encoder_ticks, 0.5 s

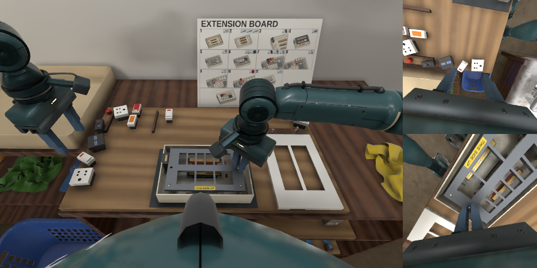R joints 78 35 -90 116 78 -88 -59, 377 -98 77, 0 1 -100, 64 77 1, 8. L joints 94 68 -91 116 93 -91 -48, 398 297 164, 0 0 -100, -99 11 0, 58. Torso joints 380. Base. Head 0 49. Camera 107 0 505, 66 0 -75, 0 -100 0
2930,2449,1028,3365,2933,1047,1372,8,3114,2821,1011,3372,3103,1008,1506,58,380,0,0,2048,2046,2603

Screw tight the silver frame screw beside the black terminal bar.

2888,2444,1074,3364,2910,1011,2108,0,3114,2821,1011,3372,3102,1008,1506,58,381,0,0,2048,2044,2603
